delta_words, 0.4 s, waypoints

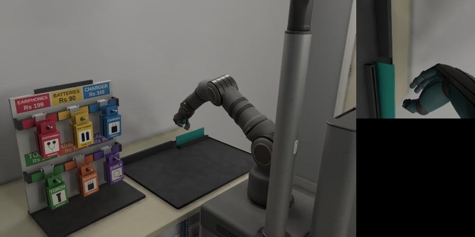R 32 566 1484, 40 73 55, -83 3 56, 24, tips 12 21 105, 18 57 106, 4 57 105. Base. Camera 682, 0 34 94, 100 0 0

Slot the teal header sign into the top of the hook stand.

R right 29 down 26 away 41 tipaway 3 cw 14t500500500i499500500m499500500 B500500500
